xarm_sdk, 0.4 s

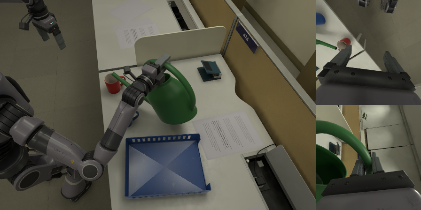R 532 -547 373, 100 -3 1, -1 6 100, 23. L 401 -52 337, 0 0 -100, 0 100 0, 94. Camera 11 -828 925, 49 29 -82, 53 -85 1
right.set_servo_cartesian([531.6, -547.0, 372.5, 89.5, 3.6, 88.5])
right.set_gripper_position(209)
left.set_servo_cartesian([401.2, -51.7, 337.2, 179.9, 0.0, 180.0])
left.set_gripper_position(850)

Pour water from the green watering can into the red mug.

right.set_servo_cartesian([531.0, -531.8, 381.2, 89.5, 8.0, 89.0])
right.set_gripper_position(0)
left.set_servo_cartesian([400.4, -50.7, 337.7, 180.0, 0.0, 180.0])
